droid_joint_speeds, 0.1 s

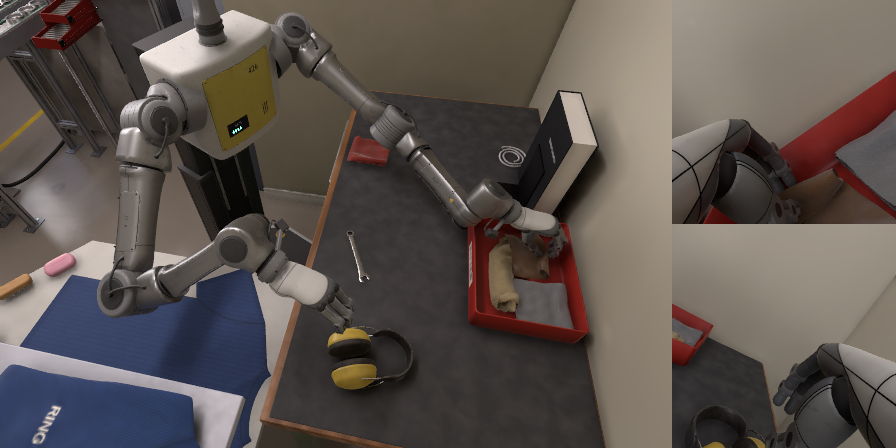R joints 25 50 -15 127 27 -72 43, 658 -305 1119, 41 9 -91, 90 8 42, 28, tips 15 28 135, 25 72 136, 7 72 136, -11 74 131. L joints 60 16 -44 35 -9 -42 79, 951 227 963, 44 11 -89, -83 -33 -45, 14, tips 16 -36 134, 25 -66 135, 7 -66 135, -11 -66 131. Torso joints 787. Base. Camera 863 -567 1820, -38 49 -78, 80 60 -1

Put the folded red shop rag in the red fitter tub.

[0.00, 0.00, 0.00, 0.00, 0.00, 0.00, 0.00, 0.73, 0.000, 0.000, 0.000, 0.000, 0.000, 0.000, 0.000, 0.000, 0.000, 0.000, 0.000, 0.000, 0.05, 0.00, 0.02, -0.05, 0.05, 0.02, -0.06, 0.85, -0.013, 0.038, -0.001, -0.001, -0.032, -0.001, 0.000, -0.032, 0.000, 0.000, -0.036, 0.000, 0.000, 0.000, 0.000, 0.00]
